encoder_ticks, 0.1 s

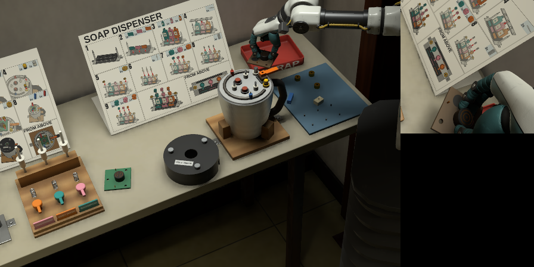R joints -4 52 94 42 -51 19, 436 -517 928, 2 3 -100, 98 -21 2, 20, tips 15 29 124, 24 64 125, 6 64 125, -10 43 56, -22 42 51. Torso joints 452. Base. Camera 133 1023 2150, 23 -68 -70, -96 -25 -7
1999,2643,3113,2529,1465,2266,20,15,29,124,24,64,125,6,64,125,-10,43,56,-22,42,51,452,0,0,2048

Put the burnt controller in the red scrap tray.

2000,2643,3112,2530,1466,2265,5,17,50,117,22,52,121,6,53,121,-10,43,56,-21,41,52,452,24,-5,1997
